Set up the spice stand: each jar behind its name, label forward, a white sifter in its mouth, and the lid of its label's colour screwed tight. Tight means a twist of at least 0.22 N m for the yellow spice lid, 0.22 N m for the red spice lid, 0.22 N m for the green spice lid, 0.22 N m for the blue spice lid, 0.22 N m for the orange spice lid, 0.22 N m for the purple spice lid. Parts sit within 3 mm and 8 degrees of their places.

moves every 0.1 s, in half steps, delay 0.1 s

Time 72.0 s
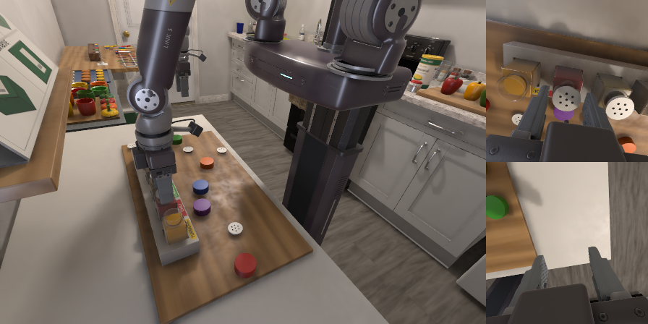C534 R447582494500600500453500588056e465457488 L465592354500600500453500588047e495472362

L506476499
L525478497500502500500
L549486495500504500500
L578496493500508500500
L600510490500508500500
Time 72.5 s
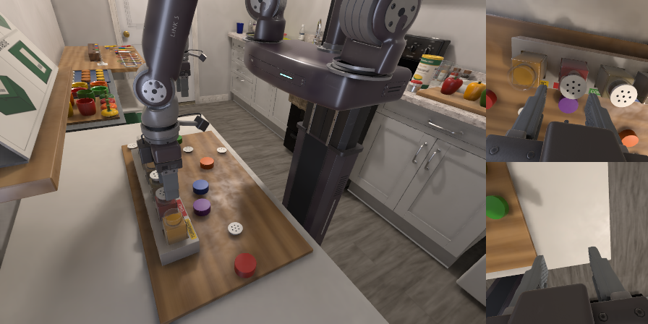C534 R447582494500600500453500588056e465457488 L472588353500600500455500589053e499465361

L611534489
L613558490
L607570489500496498500
L592570491500492500500
L563550495500492500500
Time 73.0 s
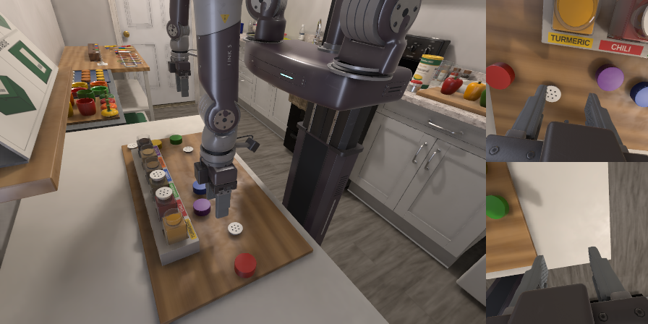C534 R447582494500600500453500588056e465457488 L500601351500600500455500589053e503476351

L536526499
L516508500
hold
hold
L502514498
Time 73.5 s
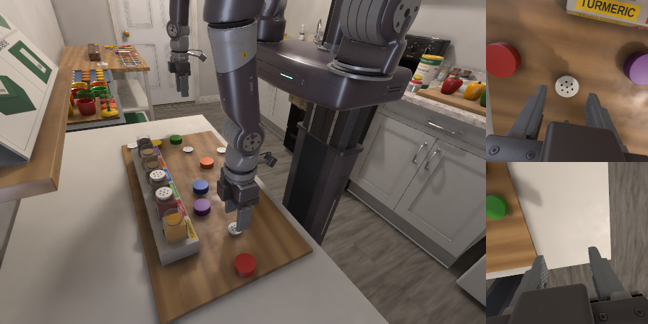C534 R447582494500600500453500588056e465457488 L507606350500600500453500588053e504479349

L502530498
L502536498
L502532500
L502520500
L502510500
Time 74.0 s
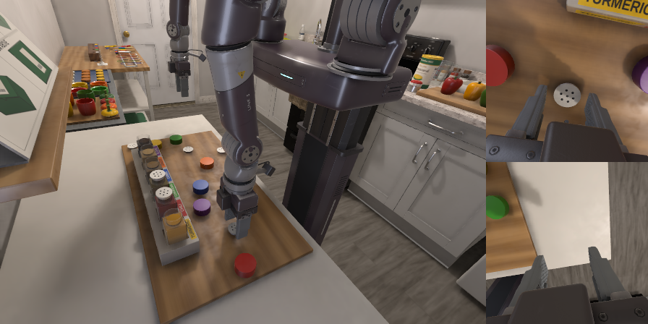C534 R447582494500600500453500588056e465457488 L507614350501600500453500588053e502487348

hold
hold
L500498498500498500479
hold
hold
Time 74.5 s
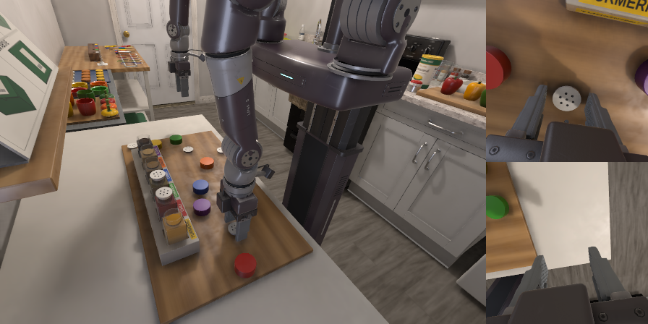C534 R447582494500600500453500588056e465457488 L507615350501600500452500588036e502488348

hold
hold
L504500501500500502495
hold
hold
hold
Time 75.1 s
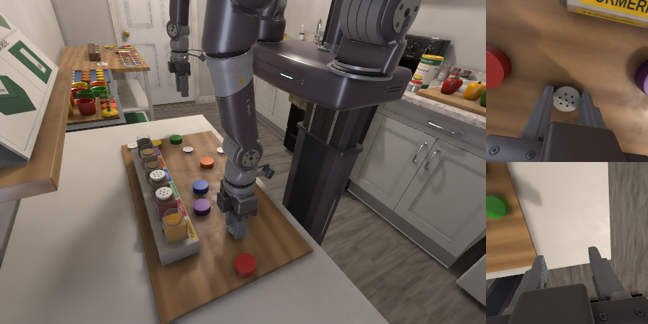C534 R447582494500600500453500588056e465457488 L507615350500600500452500588036e503488348

hold
L502488498
L498472498
L479442491500502500500
L456414484
L423396473
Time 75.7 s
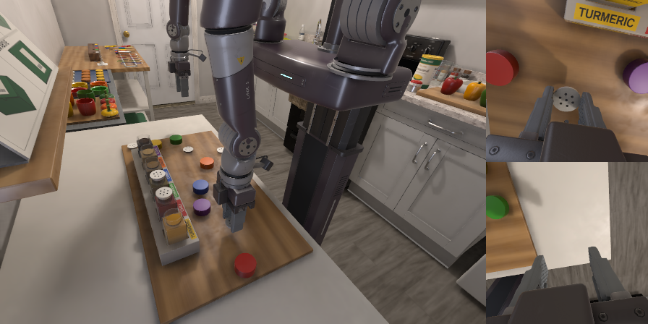C534 R447582494500600500453500588056e465457488 L500600348500600500453500588036e504476349

L396392461
L389408458
L394428461
L423458471
L458484484
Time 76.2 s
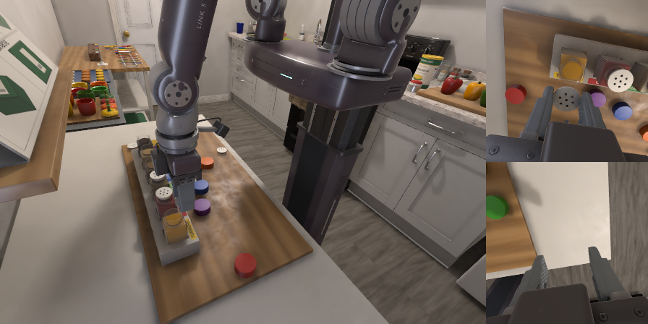C534 R447582494500600500453500588056e465457488 L476582339501600500453500588036e504462352

L485496494
hold
L502498500500498500500
hold
hold
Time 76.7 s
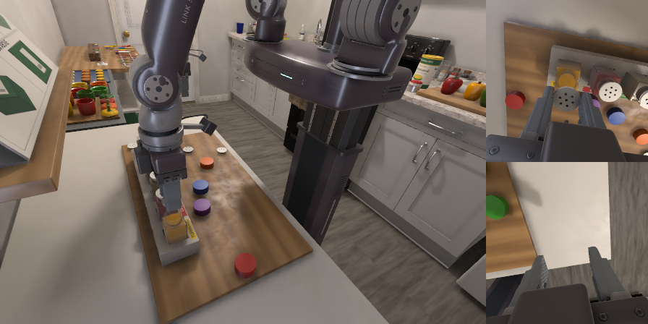C534 R448582494500600500453500588056e465457488 L473582338500600500452500588036e503463352

L502516498
L503534496
L503540496
L502538498
L502526500
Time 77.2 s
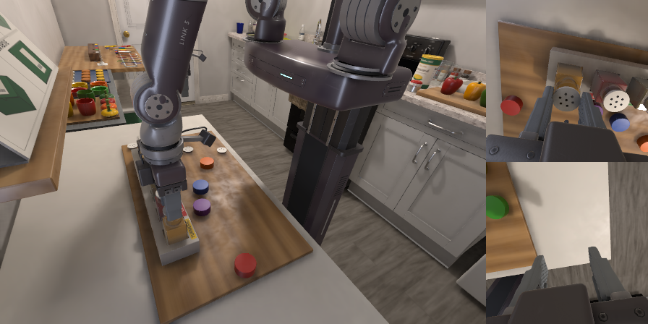C534 R447582494500600500453500588056e465457488 L473591338501600500452500588036e501470351

L502512500
hold
hold
hold
L502500498500500500511
hold
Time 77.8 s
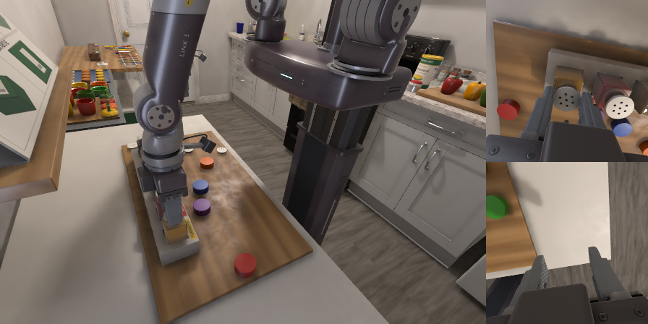C534 R447582494500600500453500588056e465457488 L473591338500600500452500588036e500471351

hold
hold
hold
hold
R509510491500500500497 L502484500
R519522478 L506470499500502500500
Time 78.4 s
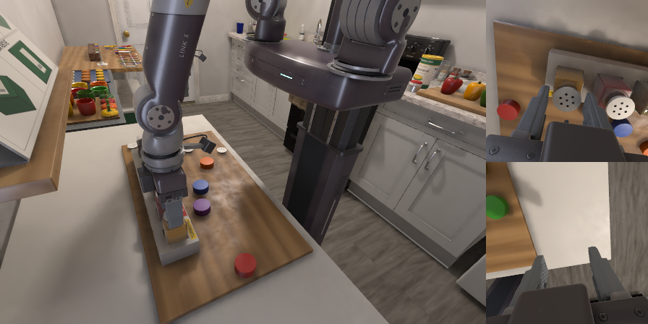C534 R448583494500600500453500588053e465458487 L473590338500600500452500588047e501470351

R541520453500502500500 L521458491500504500500
R563512426 L541452480500508500500
R575504412500498500500 L570468463500514500500
R582500407500496500500 L596488453500518500500
R584500405500500500500 L609498447500518500500
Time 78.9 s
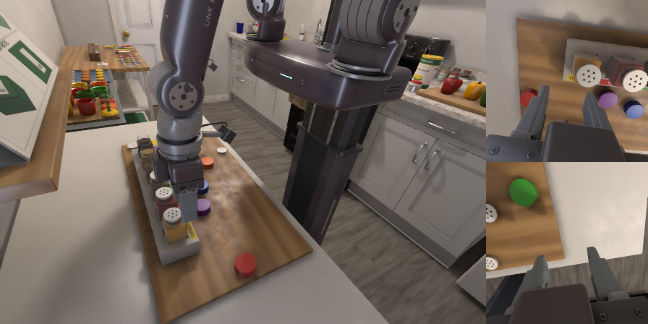C534 R464587475501600501452500588053e464459475 L487582331500600500461500592047e510460346

R582506403500508500500 L613500445500514498500
R581528402498510500500 L613500447500508498500e555488439
R580552404496508499500e487574365 L613500447500500498500e531494464
R577572410496500501500e504596347 L613500445498492498500
R572580417496492499500e539600352 L613500445500484500500e547500468
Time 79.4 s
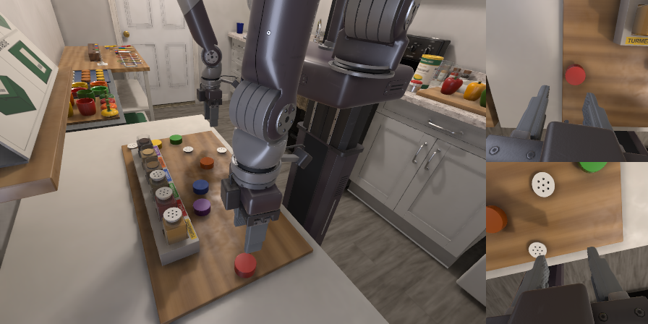C534 R485597450500600502457499590053e464474440 L517582316500600500465500594047e527457330

R553558443496492499500 L608498449500482500500
R531530470498494500500 L600498454500482500500
R514514490 L569498469500486500500
L536498487500492498500
L513496496498496498500
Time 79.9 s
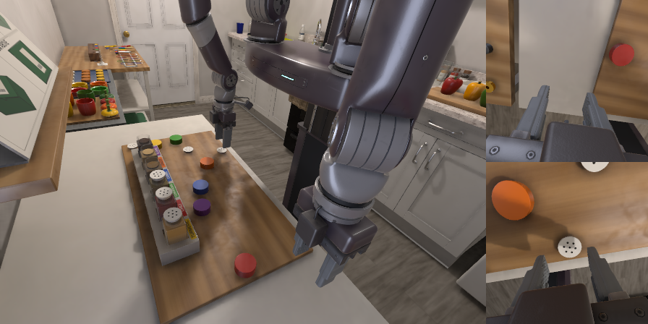C534 R493606441500600501453499588053e472484425 L538582306500600501453499588047e543456321

R498500502498500500500
hold
hold
hold
L502498502
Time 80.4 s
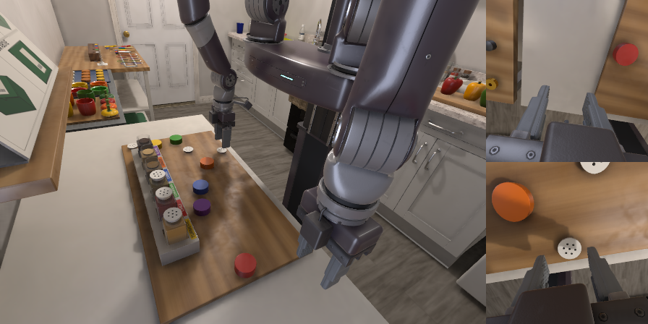C534 R493606441501600501453500588053e472484425 L539582306500600500453500588047e543456321

hold
R499500504 L499498504
hold
hold
hold
R499514506
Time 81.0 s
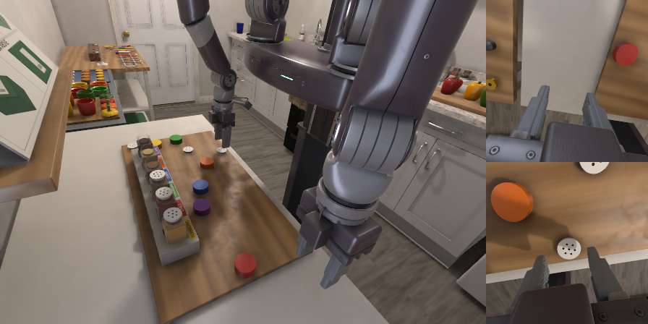C534 R493606442501600500453500588053e472484425 L539582306500600500453500588047e543456321

R499530508
R499536506
R501532504
R502520502
R502510502
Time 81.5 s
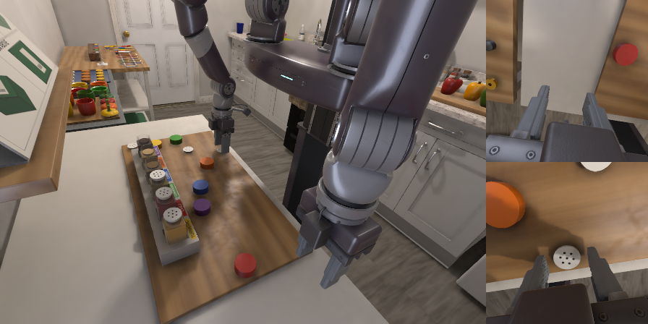C534 R493614442501600501453500588053e470493426 L538582306500600500453500588047e543456321

hold
hold
R502498502500500502479
hold
R500500502500500500500
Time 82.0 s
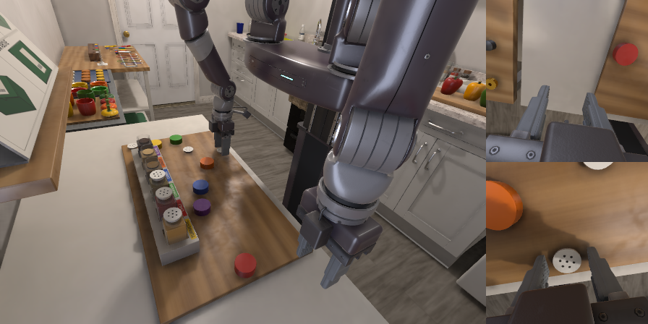C534 R493615443500600501453499588037e471493425 L539582306500600500453500588047e543456321

R500500502
hold
R502500502500500500496
hold
hold
